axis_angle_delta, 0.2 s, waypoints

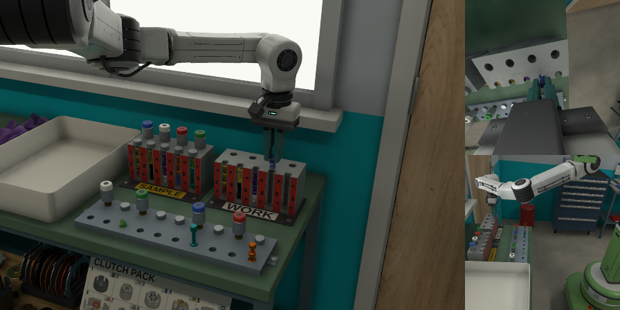R 855 -136 943, 0 0 -100, -1 -100 0, 12. Base. Camera -131 -412 1434, 84 32 -44, 36 -93 2

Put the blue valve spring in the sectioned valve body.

position: 0.1 0.1 -0.1; rotation: -0.39 0.08 0.92 0.3; gripper: 0.9
base: 0.0 0.0 0.0
